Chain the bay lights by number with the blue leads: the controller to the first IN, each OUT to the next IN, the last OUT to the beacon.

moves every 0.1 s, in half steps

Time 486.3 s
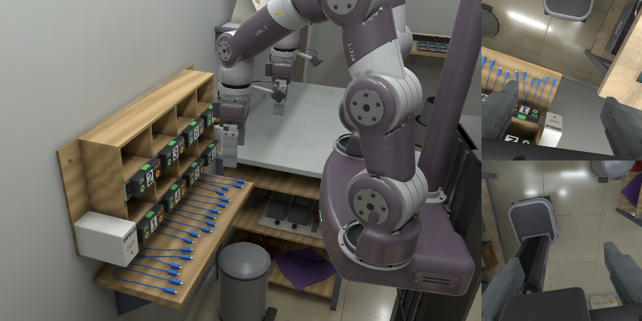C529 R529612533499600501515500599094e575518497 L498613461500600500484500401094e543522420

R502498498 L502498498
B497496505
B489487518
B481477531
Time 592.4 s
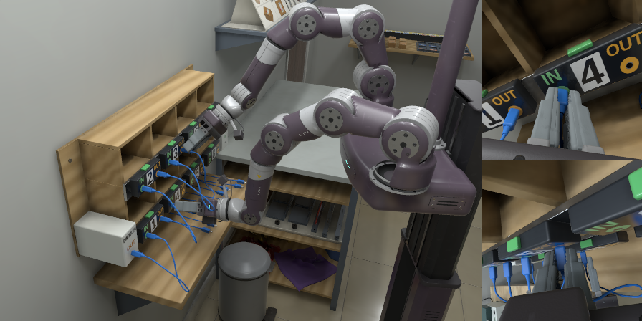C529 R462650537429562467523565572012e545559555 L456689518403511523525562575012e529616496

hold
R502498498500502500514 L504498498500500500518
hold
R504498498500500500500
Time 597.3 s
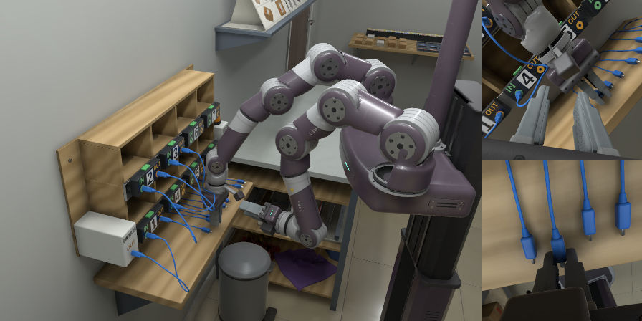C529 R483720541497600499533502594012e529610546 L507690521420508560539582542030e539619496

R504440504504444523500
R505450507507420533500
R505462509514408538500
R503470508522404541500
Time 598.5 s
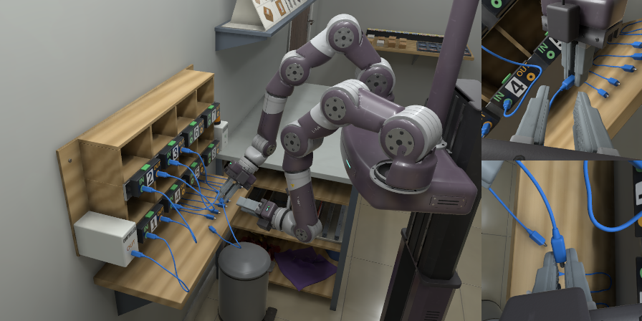C529 R486700544440569460425433498012e542593562 L504693530420507560539582542030e542620501

R503488492522424543500 L487510545
R503492492519430544500 L490510541
R505496492514448536500 L493506529
R503496494507468525500 L496502518
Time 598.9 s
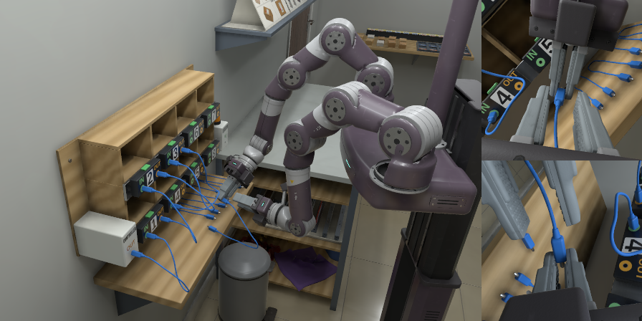C529 R487699543444559442456419461012e543599569 L501695538420507560539582542030e545622506

R500496496505486513500 L499500506
R502498498502496504500
hold
hold
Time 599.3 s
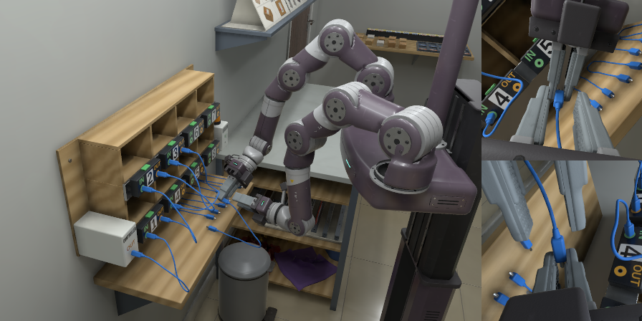C529 R487699543444557440461418458012e543601570 L501695539420508560539582542030e546622506

hold
hold
hold
hold
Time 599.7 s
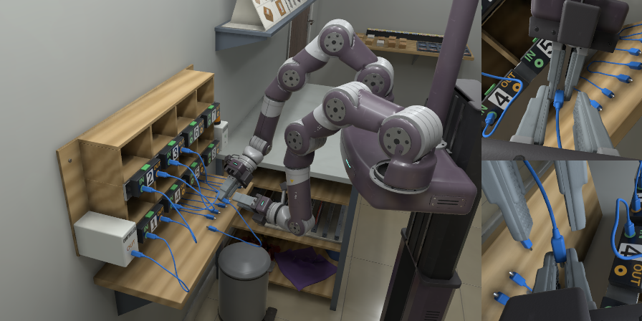C529 R487699543444557440461418458012e543601571 L501695539420508560539582542030e546622506

hold
L486504500
L468512503500500500492
L459514504500500498500
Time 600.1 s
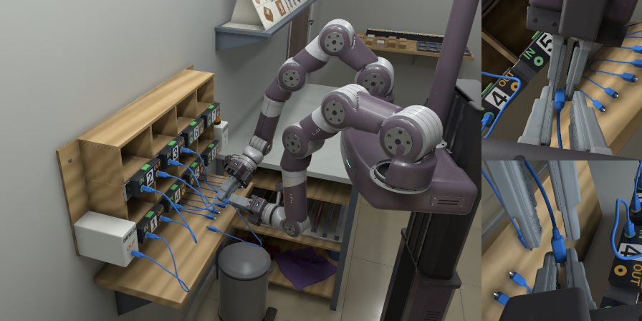C529 R487699543444557440461418458012e543601570 L496697539420508560539582542022e544623505

L463512504
L477508504
L492502501
hold
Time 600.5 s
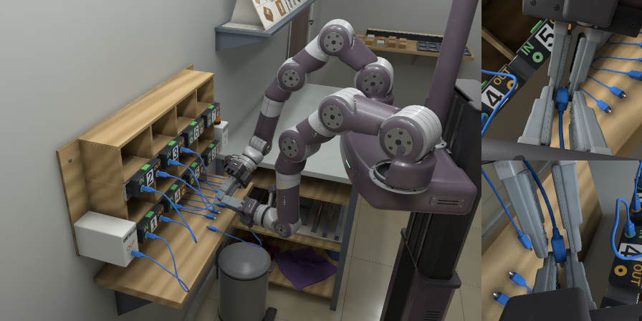C529 R487699543444557440461418458012e543601570 L492698540420508560540582542022e542625503

hold
hold
L502498498500500500478
hold
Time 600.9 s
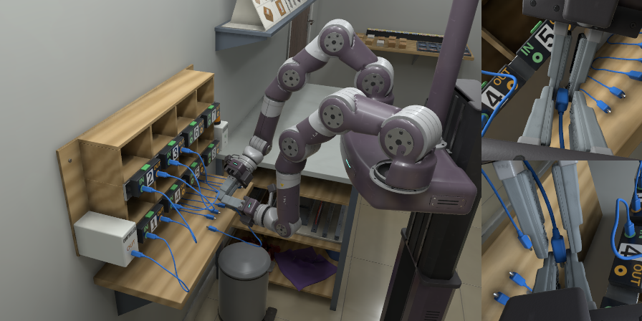C529 R487699543444557440461418458012e543601571 L492698540420508560540582542013e542625503

hold
hold
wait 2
R502498498500500500516
hold
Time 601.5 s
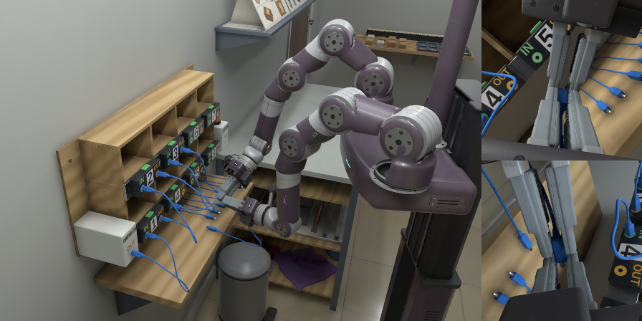C529 R487699543444557440461418458026e543601571 L492698540420508560540582542012e542625503

hold
hold
R502494504502500502500
R500488516504502502500
R501486528502510498500 L499500490504500498500
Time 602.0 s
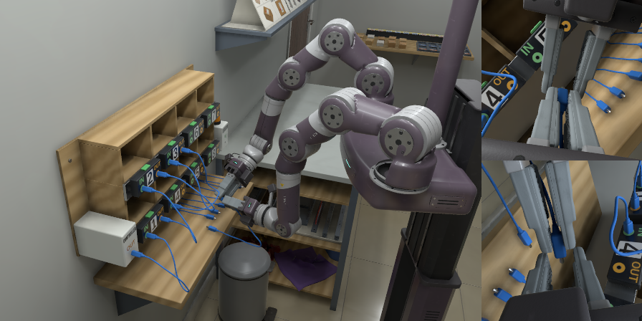C529 R487698544443557441461418458028e543600571 L492698540420508560540582542012e542625503

R502486536499522492500 L492500477509500493500
R502488540494540479500 L481502452516502486500
R506496539486564464500 L468506424525502476500
R509504529475582455500 L460510405531504469500
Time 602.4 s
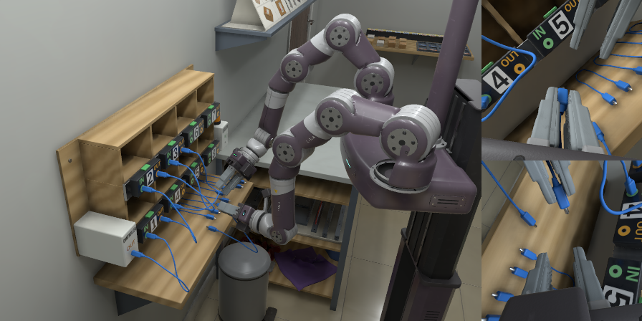C529 R487696554437564456439424477028e545593572 L488699531422510561548572550012e535625494

R509508513468592456500 L457510397534504467500
R505514492464596460500 L457508395534504467500
R503520474459598467500 L459508399534504467500
R504524460457600473500 L465506418527502473500
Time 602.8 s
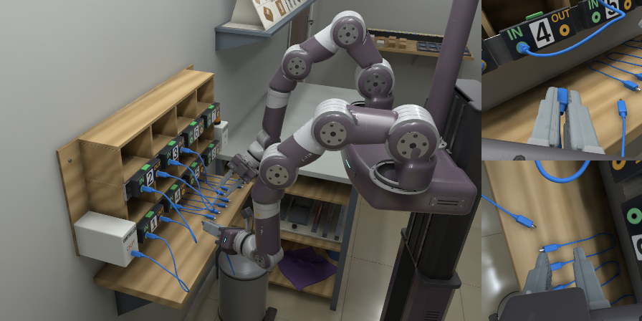C529 R487699553436574482427448545028e544590561 L478702509426512567564543563012e526626470

R505524454458602477500 L476504443518502480500
R503524454462604480500 L487500468511500489500
R507526456466606482500 L497500488504500496500
R507524456471608487514
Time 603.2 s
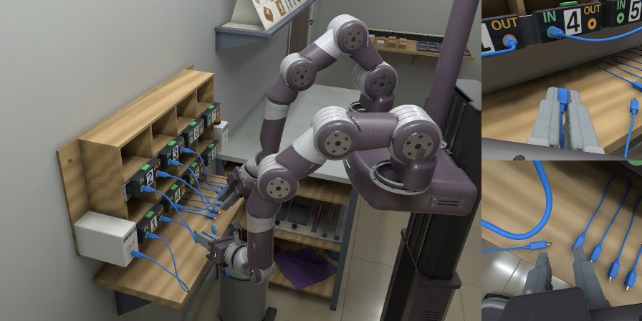C529 R488705543443582506478478595028e542591543 L475703501428513568568530566012e525627461

R507522456477608493500
R506522458482608502500
R506520460489606511500
R508516467494592515500
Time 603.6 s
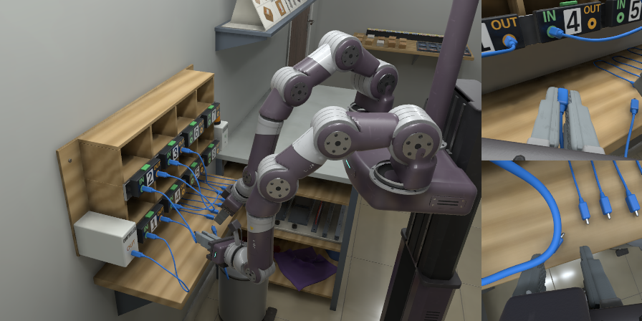C529 R488710533458584533553494584042e535596524 L475703501428513568568531566012e525627461

R509510475498564516500
R507504487499538512500
R504500496
hold
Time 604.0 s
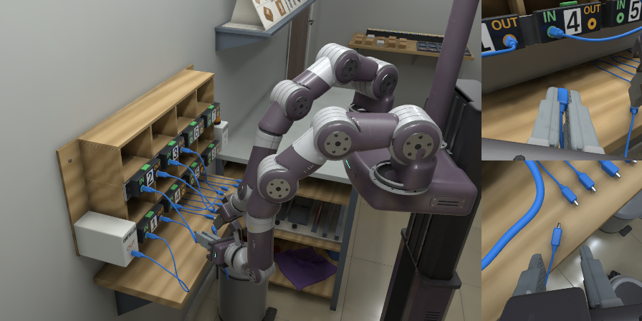C529 R490712529464582545578500563042e536601517 L475703501428513568568531566012e525627461

R500498502500500500500
hold
hold
hold
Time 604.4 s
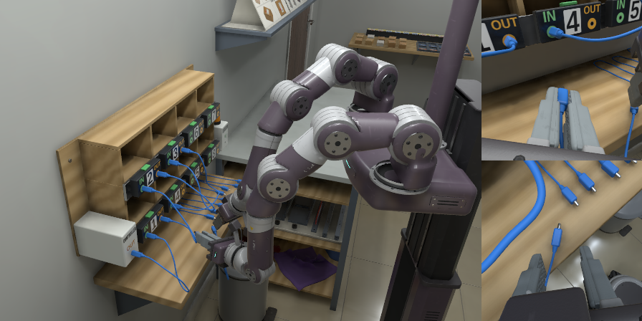C529 R489712529464582545578500563042e535601517 L475703501428513568568531566012e525627461

hold
R504498504 L502496504
hold
R502498504
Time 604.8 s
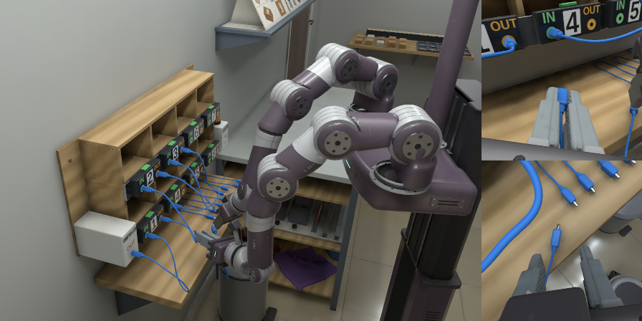C529 R490712529464582545578500563042e535601517 L475702501428513568568531566012e524627461

hold
hold
R489520511500508500486
R476544522500514500500
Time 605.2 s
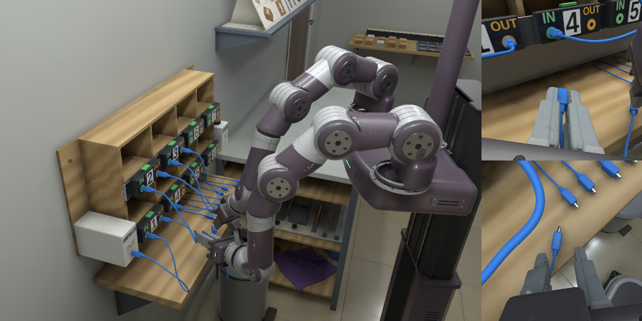C529 R488715531466582546580500560028e535603518 L475702501428513568568531566012e524627461

R469554527500516500500
R471550525500516502500
R482532516500510502500
R495514508
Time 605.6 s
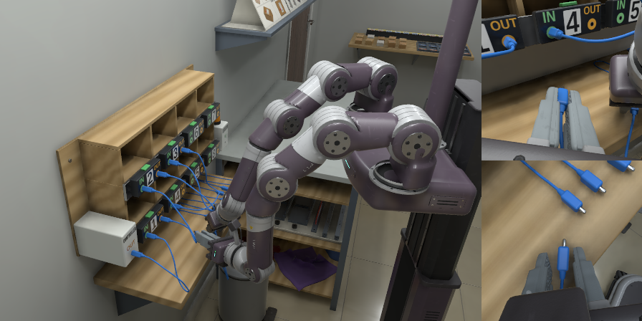C529 R482723535470582549585500552028e532617521 L475702501428513568568531566012e524626461

R502504504 L504498500
hold
hold
R502504502500500498472
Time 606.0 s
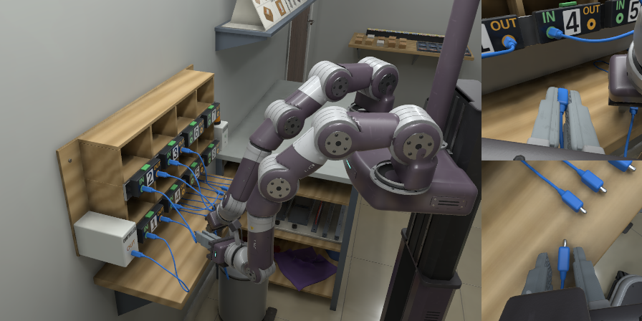C529 R482723535469582549585500552028e532617521 L475703501428513568568531566012e525627461

hold
hold
R506504505500500500500
hold
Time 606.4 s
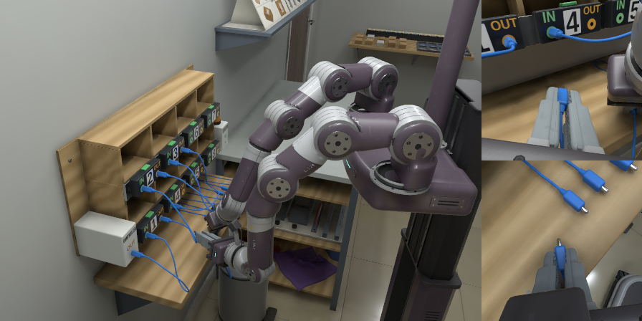C529 R482723534469582549585501552012e532617521 L475703501428513568568531566012e525627461

hold
hold
hold
R508496505 L514498498
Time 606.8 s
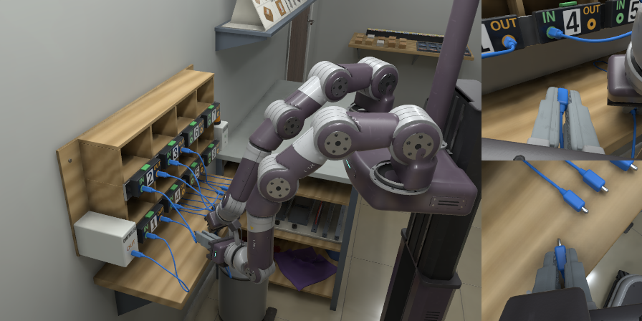C529 R482723534469582549585501552012e532617521 L475703501428513568568531566012e525627461

R512486505500498498500 L533498491
R511468511502490498500 L558498484
R510456521508478499500 L579496478
R506448541518460498500 L594492486
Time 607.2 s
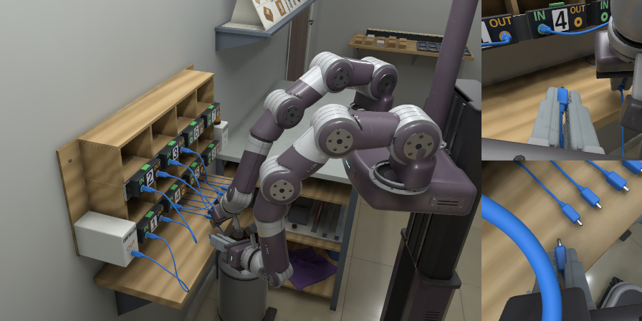C529 R483717538464580548578497562012e532610522 L488702497428513568568531566012e526626458

R498442560526448499500 L598486506
R492428572528454505500 L586478541498496502500
R488414577525466515500 L569472574494492503500
R488408577516480524500 L550470592489484507500
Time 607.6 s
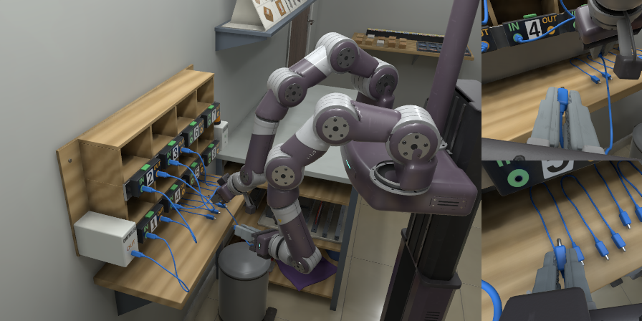C529 R481701553445568548557488582012e533597530 L504698507425514564565533568012e529624470

R489410569503488528500 L538466599485478510500
R491430549487488525500 L522464599483474512500
R493456525474486517500e535464564 L502464597483470512500
R495480506465486510500e534476560 L467472581483468512500
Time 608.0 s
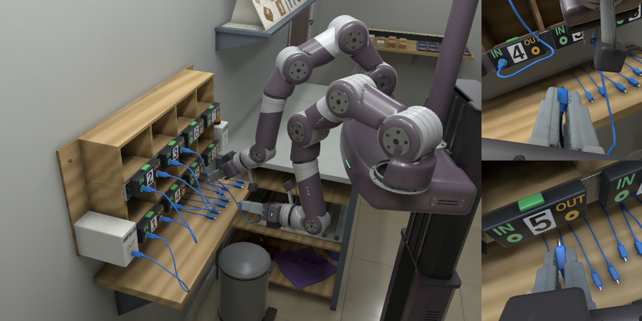C529 R479688562431564534549507587012e539586543 L506691528413514547548548574012e547616508

R499494492461484504500 L437482562483470510500
R498500486460482502500 L413490545483472510500
R496502483458482501500 L402496532485472508500
R500500486458482501500 L403498526489480507500
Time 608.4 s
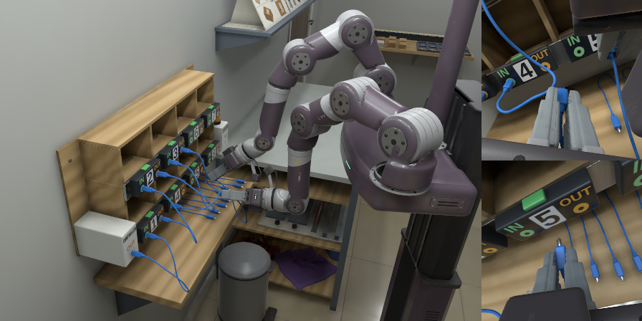C529 R479688560428568509540530587012e543583554 L490689536405512529530558575012e550614515

R500496484457482503500 L411498523492488503500
R499496474455482503500 L431496507496494502500
R494496461458482501500 L451496487
R493496457466484500500 L469498473
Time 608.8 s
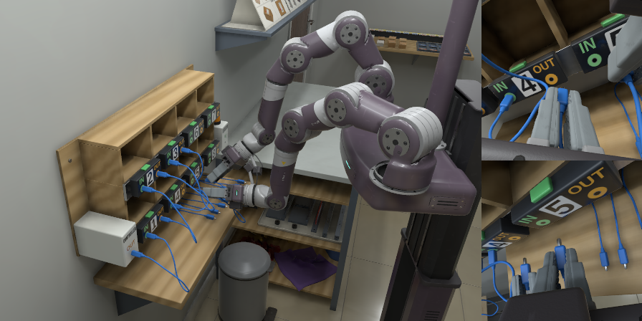C529 R478688556428566479529556578012e542585563 L475689539403511523524562575012e544616512

R492496461476488501500 L483498468
R495496475486494500500 L494498479
hold
L502498498
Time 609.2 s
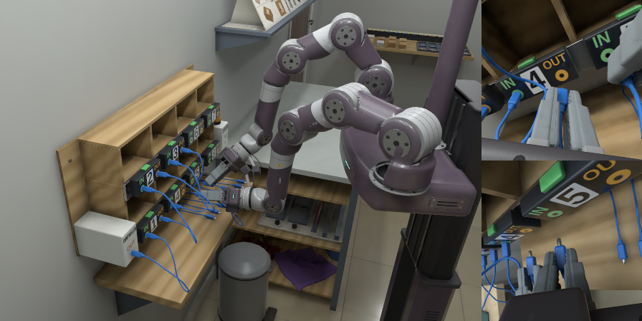C529 R477688551429563468525565572012e540586565 L473689534403511523525562575012e541616510

hold
hold
R500498496
L500498496
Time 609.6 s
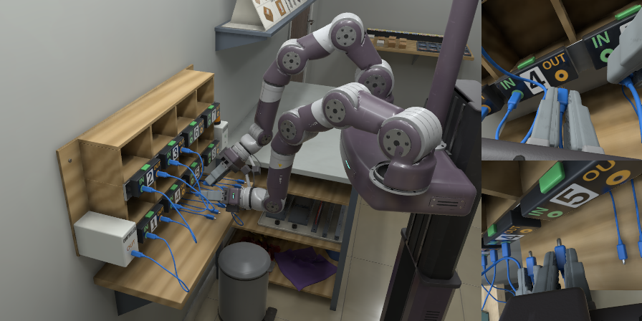C529 R477688551429563468525565572012e540586565 L473689534403511523525562575012e541616510

L501498494
hold
hold
R490498503 L488496503
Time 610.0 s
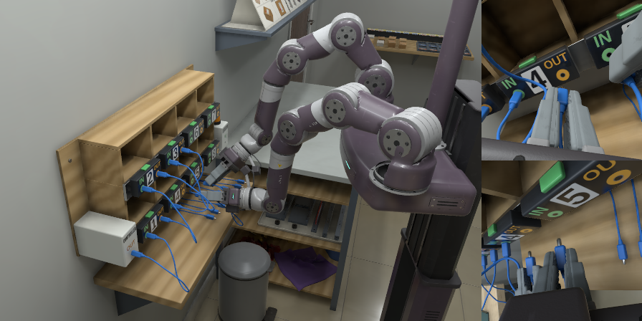C529 R477688551429563468525565572012e540586565 L472689534403511523525562575012e541616509

R475498507 L475496505
R471500509 L469498509
R473500509 L471498507
R477498508 L475496505
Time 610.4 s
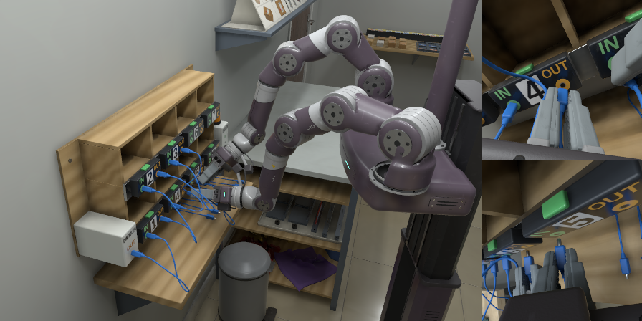C529 R470688553429563468525565572012e538588566 L465689536403511523524562575012e539617508

R479496506 L481496504
R483498504 L483498504
R477498506 L479496506
R471500507 L473498507
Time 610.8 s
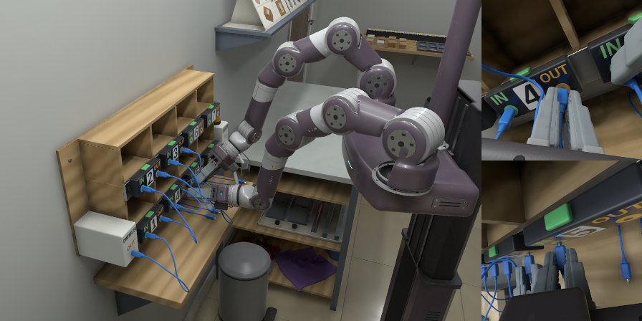C529 R469688554430564467525564572012e536589567 L464689537403512523525562574012e538619507

R467500509 L469498509
R467500509502502504500 L469498509
hold
hold
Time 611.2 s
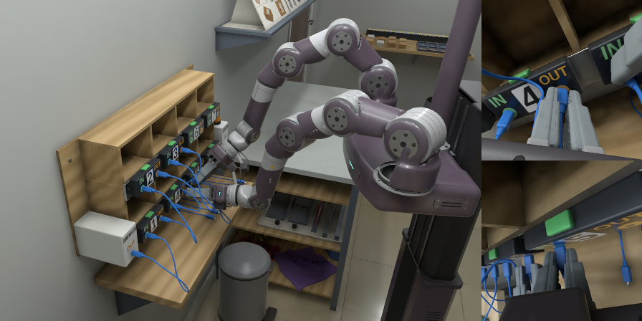C529 R468688554430563467524564573012e536590567 L462689537403511523525562574012e538620507

R471498507 L473496507
R467498509 L469496509
R465498510 L467496509
hold
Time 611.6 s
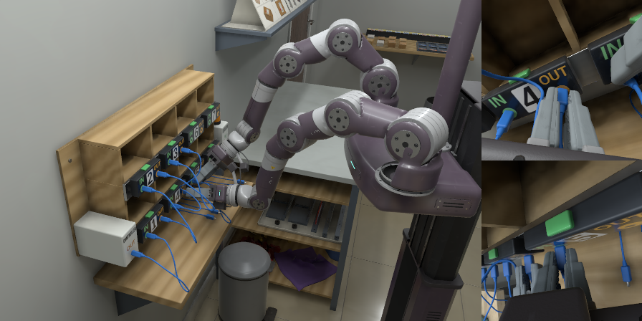C529 R468688554430564467524564573012e535590567 L462689537403512523525562574012e537620507

R481498504 L484496502
R498498498 L500496498
R502498498 L504496496
R502498498 L504496496
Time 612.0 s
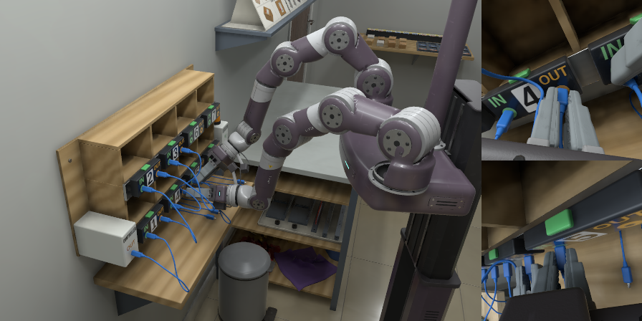C529 R467688554429563467524565573012e536588567 L462689537403511523525562575012e538618507

hold
hold
R500498498500500500514 L502496496500500500518
hold
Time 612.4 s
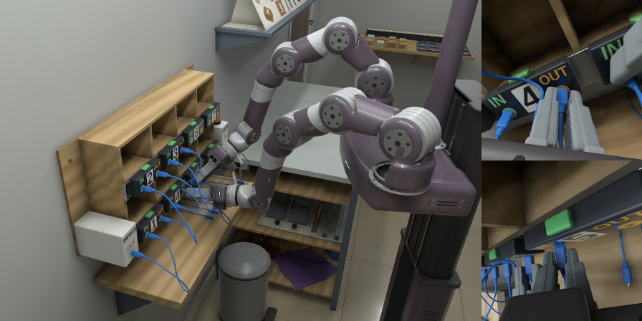C529 R467688554429563467524565572026e536589567 L462689537403512523525562575028e538618507

hold
hold
R506494499 L513496495
R514488501502502500500 L529496493
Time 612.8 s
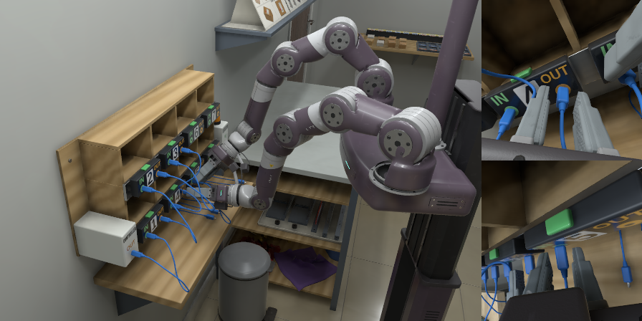C529 R468688554429563468524565573026e537588567 L464689537403512523525562575030e538617508

R525480509504502500508 L556492488500502502500
R538470518510504501500 L587486479496506504500
R548476525516508502500 L609484474491514505500
R549498527524510501500 L622486471487522509500e520488516
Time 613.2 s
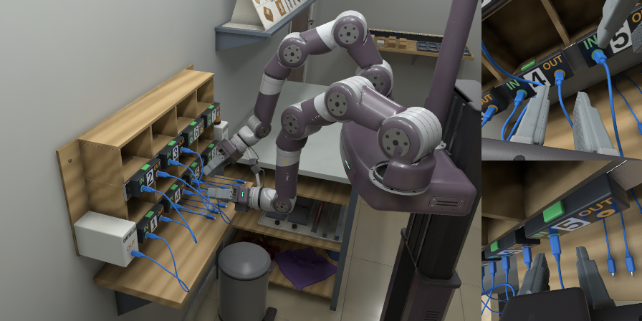C529 R475683558428564474526560576034e541582567 L480687533405511528528565571030e543612510

R543536527529510495500 L621496483485528512500e525508513
R535576526530510487500 L612508506482532514500
R533602526529510475500 L592516528480534514500
R535608526528510463500 L564518543481532512500
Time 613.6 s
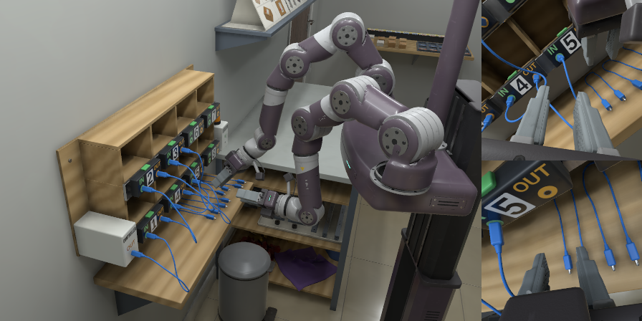C529 R483700565435576496538537585034e542589564 L505689535413508549537577552030e550615514

R534594520523508456500 L538514540485528510500
R531566511513504451500 L520506522491520507500
R522538498505500450500 L510500505496512504500
R513516487501494450500e475504491 L504498498498506502500
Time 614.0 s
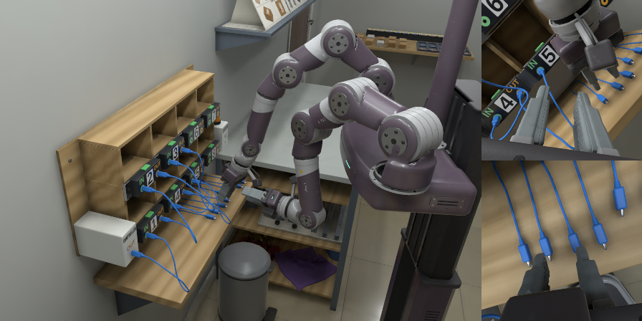C529 R489713567465594504549514586034e537595561 L508690540420508559539582542030e550617513

R507504475497488451500
R502498464497480453500
R498496462498478462500
R499498470499482474500
